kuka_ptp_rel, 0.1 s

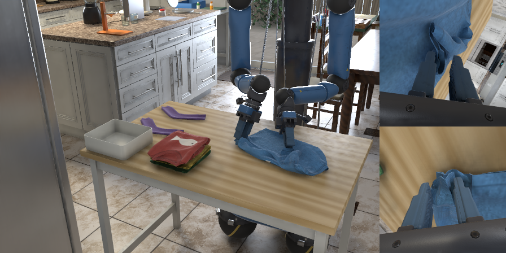R joints -35 2 107 -24 -94 -35, 471 -49 812, 43 -19 -88, -81 36 -47, 32. L joints -30 -12 110 -48 -65 -25, 493 153 825, 77 33 -55, 47 29 84, 23. Torso joints 638. Base. Camera 1814 457 1505, -80 -44 -41, -47 88 -3

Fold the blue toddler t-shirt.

R: PTP_REL {A1 -0.25, A2 -0.04, A3 0.94, A4 -0.10, A5 -0.92, A6 -0.15}
L: PTP_REL {A1 -1.51, A2 -0.84, A3 1.16, A4 -0.54, A5 -1.33, A6 0.81}
